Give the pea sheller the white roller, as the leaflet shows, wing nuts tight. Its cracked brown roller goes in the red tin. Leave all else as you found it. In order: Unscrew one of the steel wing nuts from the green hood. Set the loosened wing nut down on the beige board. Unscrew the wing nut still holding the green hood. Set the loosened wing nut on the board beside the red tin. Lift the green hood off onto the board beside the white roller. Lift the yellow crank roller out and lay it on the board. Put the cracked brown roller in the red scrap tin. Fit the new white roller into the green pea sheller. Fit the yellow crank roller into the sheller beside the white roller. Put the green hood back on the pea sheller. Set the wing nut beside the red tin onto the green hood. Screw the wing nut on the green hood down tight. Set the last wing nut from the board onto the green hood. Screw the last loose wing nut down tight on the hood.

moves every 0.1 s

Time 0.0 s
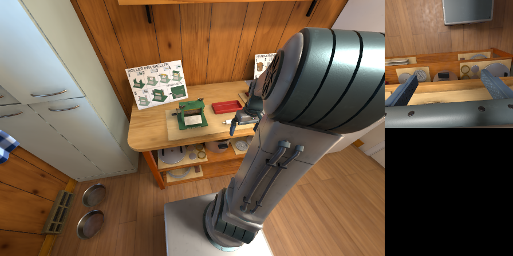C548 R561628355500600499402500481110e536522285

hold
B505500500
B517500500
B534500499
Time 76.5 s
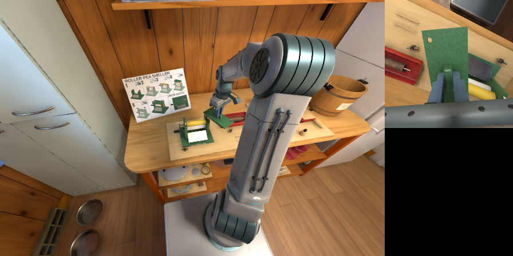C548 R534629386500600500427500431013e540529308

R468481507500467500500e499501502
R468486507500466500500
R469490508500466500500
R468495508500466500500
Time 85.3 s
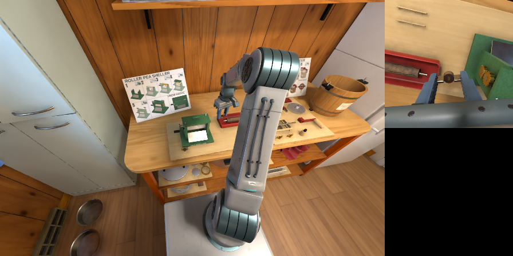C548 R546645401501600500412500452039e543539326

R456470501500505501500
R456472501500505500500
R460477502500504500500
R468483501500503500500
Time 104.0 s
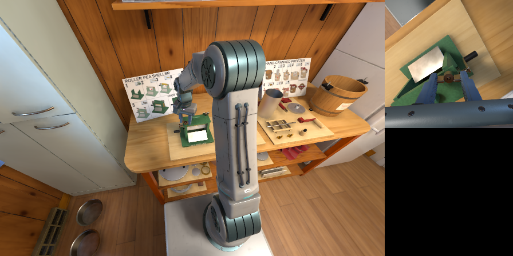C548 R493640384500600500405500530039e519533315

hold
R500502500500503501500
hold
R500498501
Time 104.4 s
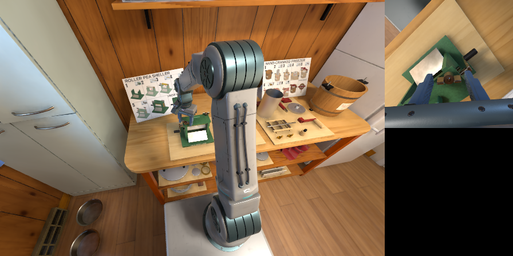C548 R493641383500600500409500541054e518533315

R502495508
R505492514
R501492514
R492495508
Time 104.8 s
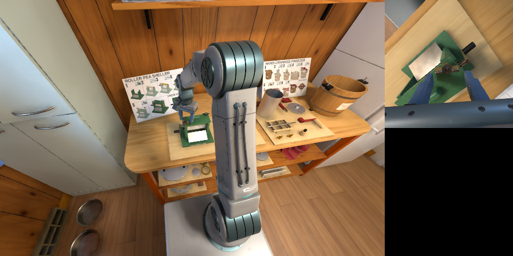C548 R493638388500600500409500541054e519534317

R485497492500496500500
R482499478500493500500
R481499474500491500500
R479500480500491500500
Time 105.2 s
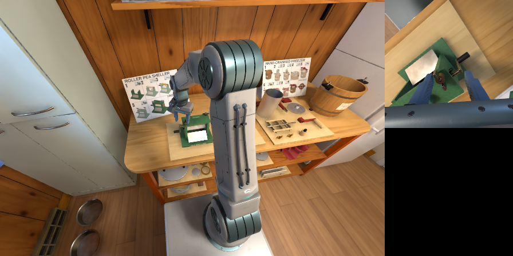C548 R487638382500600500406500534054e517532314

R478501498500491500500
R478501513499491500500
R487500522500491500500
R501500524500491500500
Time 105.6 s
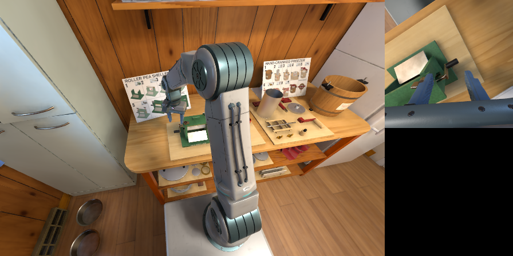C548 R480638384500600500402501521054e515535317

R512500521501491501500
R517500516500491500500
R521500501500491500500
R524500486500491500500
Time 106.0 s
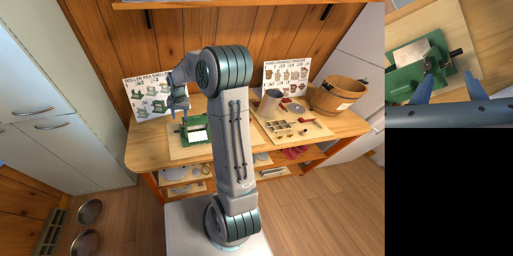C548 R484638390500600499401500511053e517536320

R517500474501491500500
R505500471500491500500
R493500472500491500500
R487500477500492500500
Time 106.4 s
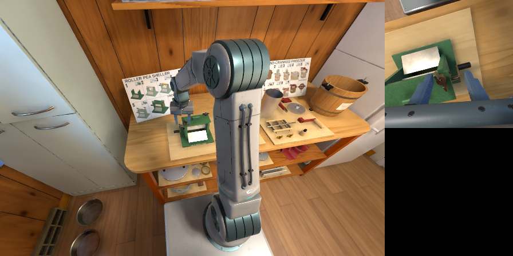C548 R488638380500600500400500496054e520531313

R479500491500492500500
R474500504499491500500e494507513
R479501517499491500500
R492500523500491500500
